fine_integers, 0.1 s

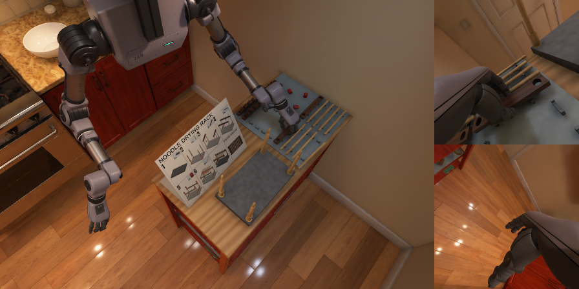R 299 -495 46, -40 -46 -79, 91 -8 -41, 96, tips 15 -12 123, 26 105 124, 5 106 125, -16 106 122, -40 102 103. L 433 461 40, 14 3 -99, -97 -20 -15, 22, tips 15 -28 124, 22 -65 125, 5 -65 125, -11 -40 61, -27 -38 56. Base. Camera 865 -268 1204, -42 29 -86, 57 82 0
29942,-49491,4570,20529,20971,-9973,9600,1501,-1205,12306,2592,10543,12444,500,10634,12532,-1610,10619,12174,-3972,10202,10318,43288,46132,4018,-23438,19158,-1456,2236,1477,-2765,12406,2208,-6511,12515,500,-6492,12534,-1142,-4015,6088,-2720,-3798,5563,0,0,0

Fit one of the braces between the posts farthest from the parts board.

29943,-49462,4560,20527,20971,-9972,9600,1499,-1201,12307,2591,10539,12445,500,10631,12533,-1610,10615,12175,-3972,10200,10320,43470,46022,6123,-23160,19522,-1483,789,1800,-5480,11421,2115,-5240,12122,500,-5113,11954,-1139,-4013,5925,-2717,-3798,5473,11,8,-1
